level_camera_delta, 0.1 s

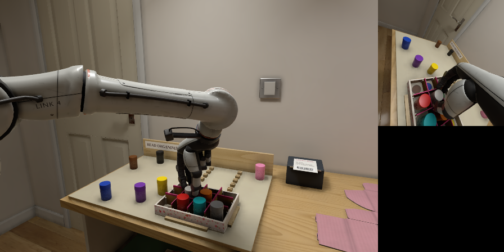R -1 332 635, 1 100 0, -34 0 94, 34, tips 21 39 176, 34 95 178, 8 95 178, -14 59 82, -31 58 75. Base. Camera 410, -1 22 98, 100 2 0

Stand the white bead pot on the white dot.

R500500499500500500509t501493501i500505501m500502500r500499507l500498506
